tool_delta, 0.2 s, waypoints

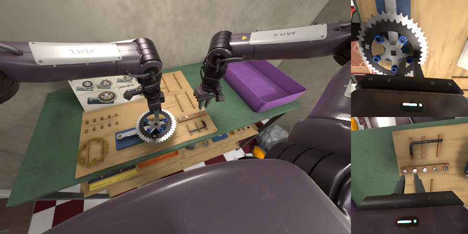R 140 454 377, 0 100 0, -94 0 -33, 23. L -91 447 329, 0 100 -1, -26 1 97, 17. Base. Camera 1388, 0 83 56, 100 0 0

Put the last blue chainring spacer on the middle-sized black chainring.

L500500502500500500483 B500500500
